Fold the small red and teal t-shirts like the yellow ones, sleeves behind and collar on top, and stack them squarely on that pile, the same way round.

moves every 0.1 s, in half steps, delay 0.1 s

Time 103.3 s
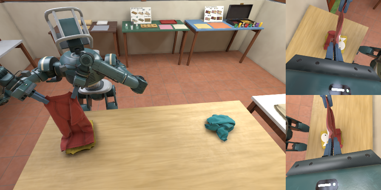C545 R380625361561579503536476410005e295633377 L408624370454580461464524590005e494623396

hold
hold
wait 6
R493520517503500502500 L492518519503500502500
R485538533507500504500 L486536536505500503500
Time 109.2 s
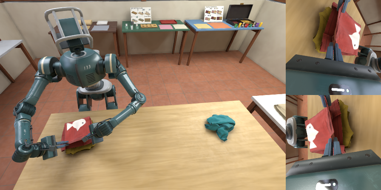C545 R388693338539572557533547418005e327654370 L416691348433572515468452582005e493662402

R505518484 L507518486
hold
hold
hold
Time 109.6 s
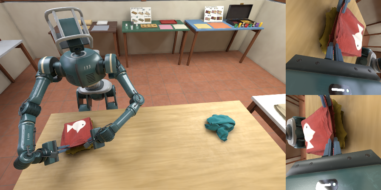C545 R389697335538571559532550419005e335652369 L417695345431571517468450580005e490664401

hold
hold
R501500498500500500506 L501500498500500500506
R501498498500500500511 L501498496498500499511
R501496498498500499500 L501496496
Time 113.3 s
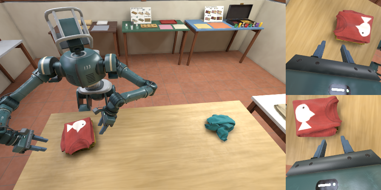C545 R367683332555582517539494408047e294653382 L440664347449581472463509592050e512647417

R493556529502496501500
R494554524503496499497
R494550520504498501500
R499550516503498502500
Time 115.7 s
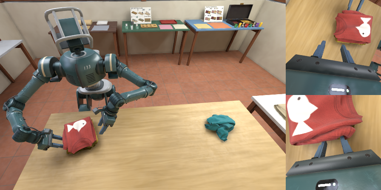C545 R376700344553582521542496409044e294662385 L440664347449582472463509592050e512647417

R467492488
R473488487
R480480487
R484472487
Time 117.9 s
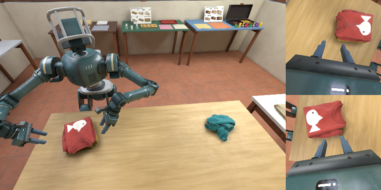C545 R368671336553582521542497409044e296648381 L443664347449582472463509592050e515647417

B500513500
B499515500
B498516500
B499518500
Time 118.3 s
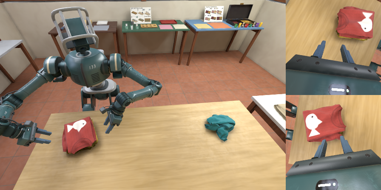C545 R374671336553582521542497409044e301648382 L449664348449582472463509592050e520647418

B499519500
R501500498 B499521500
B498522500
B498524500
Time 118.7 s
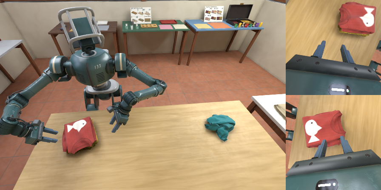C545 R383671338553582521541497409044e310648383 L458664350449582472463509592050e528647420

B498525500
B499527501
B499528501
B498529500
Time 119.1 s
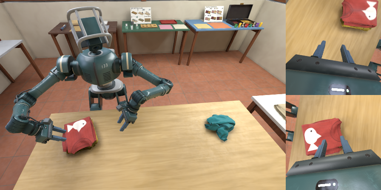C545 R396671340553582521542497409044e324648386 L471664352449582472463509592050e543647422

B498530500
B498532500
B498533500
B498534500
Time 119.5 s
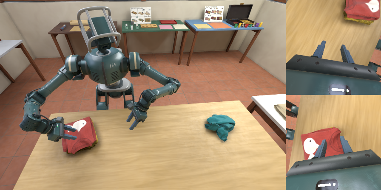C545 R410671343553582521542497409044e338648388 L485664355449582472463509592050e556647425

B498534500
B497535500
B497536500
B498537500
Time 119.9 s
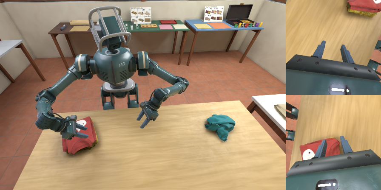C545 R425671346553582521542497409044e353648391 L500664358449582472463509592050e572647428

B498538500
B498539500
B497539500
B497539501
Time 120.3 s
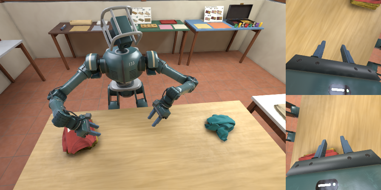C545 R442671349553582521542497409044e370648394 L517664361449582472463509592050e588647431

B497540501
B498540500
B498540500
B498540500
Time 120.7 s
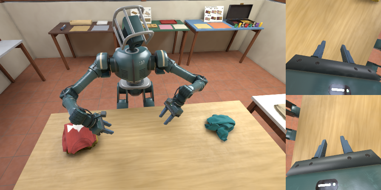C545 R460671352553582521542497409044e387648397 L534664364449582472463509592050e606647434

B497541500
B497541500
B497540500
B498540500
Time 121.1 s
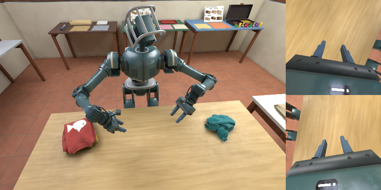C545 R477671355553582521542497409044e405648400 L552664367449581472463509592050e624647438

B498540500
B497540500
B497539500
B498538500
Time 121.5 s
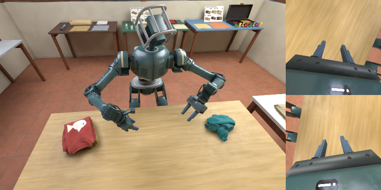C545 R493671358553582521542497409044e418648403 L567664370449582472463509592050e637647440

B498538501
B497538501
B497537500
B498536500
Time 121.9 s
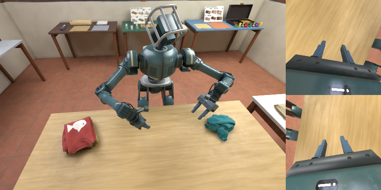C545 R511671362553582521542497409044e439648407 L586664374449581472462509592050e657647444

B498535500
B498534500
B498534500
B498533500
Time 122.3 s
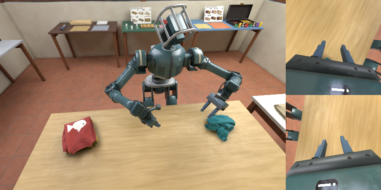C545 R526671364553582521542497409044e454648409 L601664377450582472462509592050e672647447

B498531500
B498530500
B498529500
B498528500
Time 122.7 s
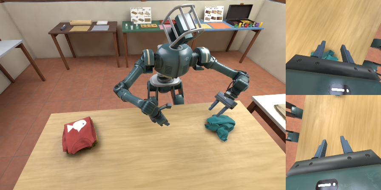C545 R540671367553582521542497409044e467648412 L614664379449582472462509592050e686647449

B498526500
B499525500
B499524500
B499523500
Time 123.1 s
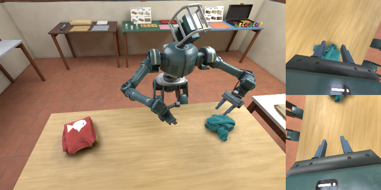C545 R551671369553582521542497409044e478648414 L626664381449582472462509592050e697647451

B498521501
B498519501
B499517500
B499516500
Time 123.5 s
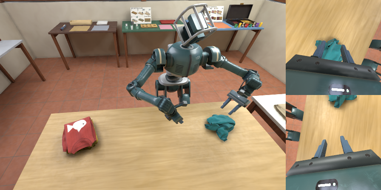C545 R559671370553582521542497409044e487648415 L634664383450581471462509592050e705647453

B499514500
B499513500
B500511500
B500509500
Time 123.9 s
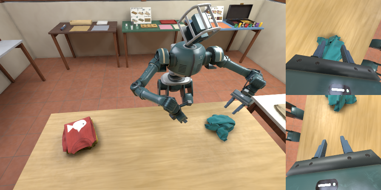C545 R565671371553582522542497409044e493648416 L640664384450581472462509592050e711647454

B499507500
B499506500
B500504500
B500502500
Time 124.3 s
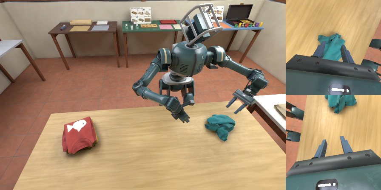C545 R568671372553582521542497409044e495648417 L643664384449581471462509592050e714647455

hold
hold
hold
hold
R481498507497504501500 L490512501504506491500
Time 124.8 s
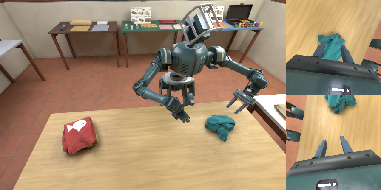C545 R568671372553582522542497409044e495648417 L643664384450582472462509592050e714647455

R463494512494510501503 L481526500508510481497
R455494514494512501500 L477530499507512478500
R457494515494512501500 L478530500507514478500
R459492516494512501500 L481530500507514478500
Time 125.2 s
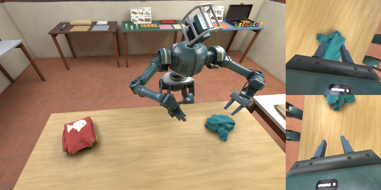C545 R561670374553583516537494407047e489648422 L639669384457588478469509595047e710647449

R459494516494512501500 L478532500507512478500
R457494515494512501500 L478532500507512478500
R457492515494510501500 L478530500507512478500
R457494515494510501500 L479530498508512477497
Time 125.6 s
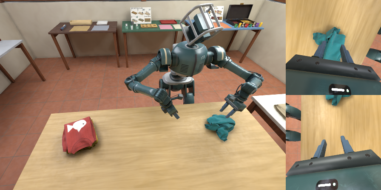C545 R552668378554584507528490405047e479646430 L635676384471595487480508598047e703647441

R457494515493512503503 L478530500508514477496
R457494515494512501500 L478530500507514478500
R459494516494510501500 L478530500507512478500
R460494514494510501500 L478530500507512478500
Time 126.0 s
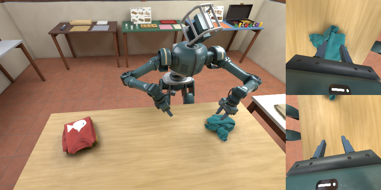C545 R541667381553585497519485403050e470643442 L629683384489599495492504600043e692646431

R461494512496510502500 L481528500508512481500
R476496508497508501500 L488516500505508489500
L496504499501502496500
R500500500
